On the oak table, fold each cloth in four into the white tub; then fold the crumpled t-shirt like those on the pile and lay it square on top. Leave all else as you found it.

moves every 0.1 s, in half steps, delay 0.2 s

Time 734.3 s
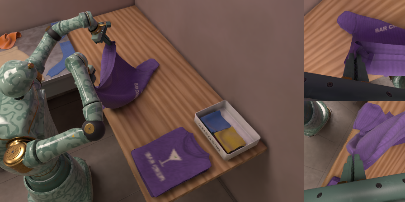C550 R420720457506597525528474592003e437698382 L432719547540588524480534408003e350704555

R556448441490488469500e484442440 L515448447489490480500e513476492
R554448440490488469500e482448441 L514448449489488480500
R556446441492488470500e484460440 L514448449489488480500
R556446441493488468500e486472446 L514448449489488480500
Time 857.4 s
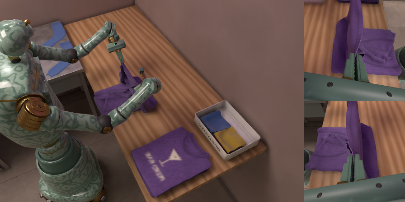C550 R474748485465569563580486559004e436738416 L447748537532570436406513467003e369739546

R473520486 L470522487e474530489
R473520486500500500500 L471520485498502499500
R473520486 L476518486
R475518487501500498500 L476518488501500498500
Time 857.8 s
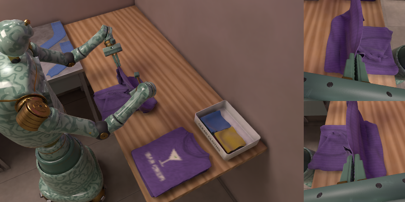C550 R467753482465569563580486559004e432744412 L441753533533570436407514467003e363745544

R475518490e474524492 L476518488501500498500
R476518488501500498500e473524493 L475518487501500498500
R476518488 L474518489501500498500
R475518487500500497500 L475520487
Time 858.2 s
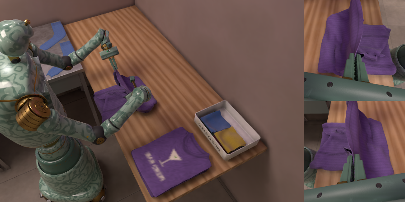C550 R462757479466569564580485559004e427750409 L436757531533569436407515468003e358750542

R475518487 L475518487501502498500
R475518487502498497500 L475518487501502496500
R476518488503498495500 L476518488502500494500
R475520490503500495500 L476518488503500495500
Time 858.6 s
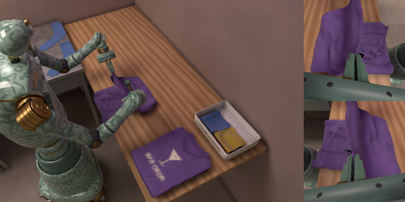C550 R457761477468570564579483558004e422754406 L430761528534570437407517468003e352754540

R474520489503500495500 L475518487503500495500e475522473
R475518487502500494500 L475520487503500495500
R475518487502500494500e461522497 L475518487503500495500
R476518488502500494500 L476518488503500492500
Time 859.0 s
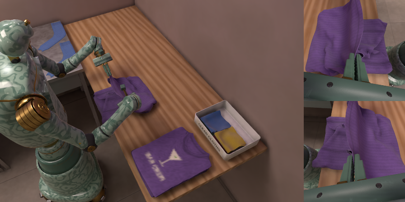C550 R452766474470569566578478558004e415759404 L425765526538569439408522468003e346759536

R477518491503498495500 L478518490502500494500
R486510492 L486510492502500497500
R493504495501500498500
hold
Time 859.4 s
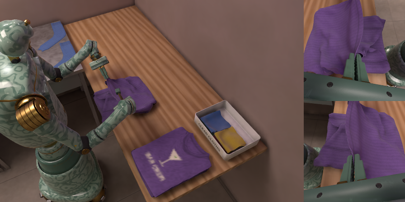C550 R448769472473569567577474558004e407763403 L421769524541569440409526469003e340763530

hold
hold
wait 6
Le483492527
L498500499e467482557
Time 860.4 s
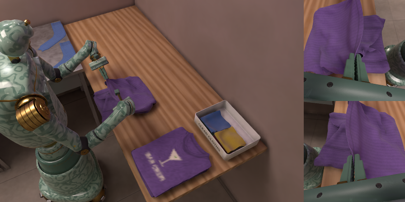C550 R447769472474569567577473558004e406764402 L420769523541569440409527469003e340764529

Le461474573
Le463468577
Le467460575
Le472454575
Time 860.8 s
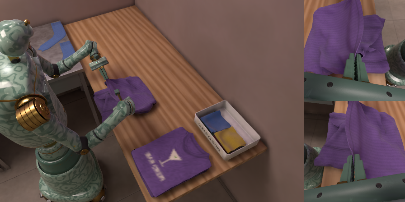C550 R447769472474569567577473558004e406764402 L420769523541570441409527469003e335760539

Le477448572
L497500500e480446567
R500498500e513496478 Le489462541
Re528490449
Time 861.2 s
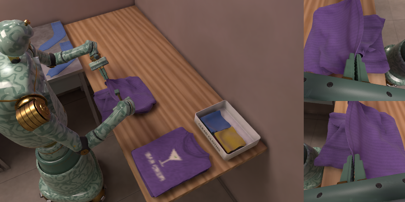C550 R447769472474569567577473558004e406764402 L421769523541570441409527469003e329751554

Re538482432
Re542476429
R501498498e544472433
R501498498501500498500e541468438
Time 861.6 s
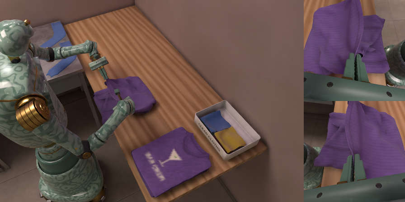C550 R447769472474569567577473558004e411762394 L420769523541569440409527469003e327746559

R492506494503502492500e513480446 L491506496505500493500e481496503
R481514492505502482500e480502459 L479514492512498486500e460502499
R472518490506502477500 L471518489515498481500
R471518489506502477500 L474518489515498481500
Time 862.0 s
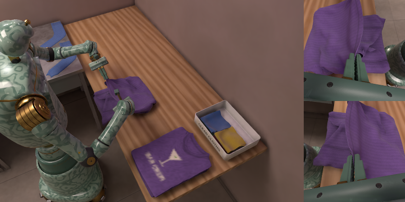C550 R446770472475569568577471557004e418756381 L420770523542569441409529469003e326746560

R474518489506502477500 L475516490515496481500
R474518489506502475500 L474516489517496483500
R474516492506504475500 L474516489518496481500
R476516493506506475500e426520490 L478516490519496479500
